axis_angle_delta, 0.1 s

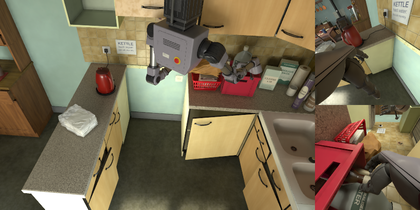R 670 -222 268, 76 30 -58, -38 93 -1, 47, tips 15 15 124, 23 78 126, 5 77 125, -13 72 121, -34 76 110. L 265 361 220, 25 14 -96, 62 -78 4, 96, tips 15 12 123, 26 -105 124, 5 -106 125, -16 -106 122, -40 -102 103. Base. Camera -1045 -673 1356, 56 45 -69, 64 -77 2

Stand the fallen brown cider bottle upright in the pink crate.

right position: -3.1 -1.2 2.0; rotation: 0.83 -0.50 0.23 0.2; gripper: 6.1; thumb: 0.0 -0.6 0.0; index: 0.1 0.7 0.0; middle: 0.0 0.8 0.0; ring: -0.1 1.2 0.0; little: -0.2 0.9 0.0
left position: 0.0 0.0 0.0
base: 0.0 0.0 0.0
